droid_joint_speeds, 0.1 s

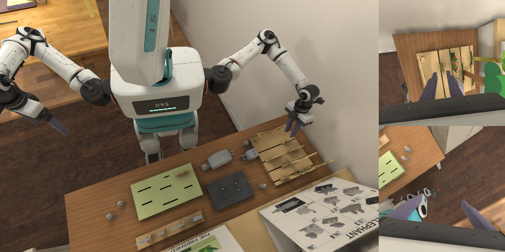R joints 70 138 -37 132 -51 107 -144, 129 -439 319, 0 0 -100, -48 -88 0, 128. L joints 87 129 -97 108 -88 64 -100, 212 632 96, 29 5 -96, 94 20 29, 30. Torso joints 382. Base. Camera 543 21 1008, -44 9 -90, 16 99 3

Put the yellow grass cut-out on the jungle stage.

[0.00, 0.00, 0.00, 0.00, 0.00, 0.00, 0.00, 0.00, 0.03, -0.02, -0.19, -0.14, 0.00, -0.19, -0.14, 0.77, -0.001, 0.000, 0.000, 0.00]
